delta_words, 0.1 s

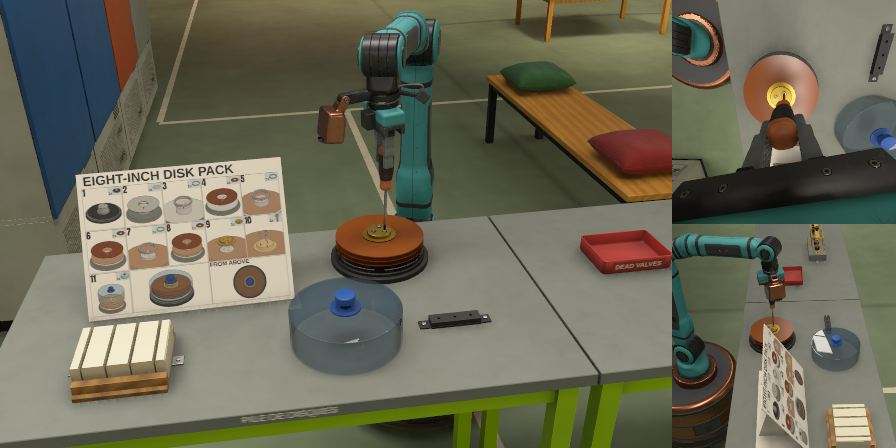R 84 564 1353, 2 100 2, 34 1 -94, 29. Base. Camera 814, -2 47 88, 100 3 0

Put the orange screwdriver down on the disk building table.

R left 1 down 3 cw 2 close 10 B500500500
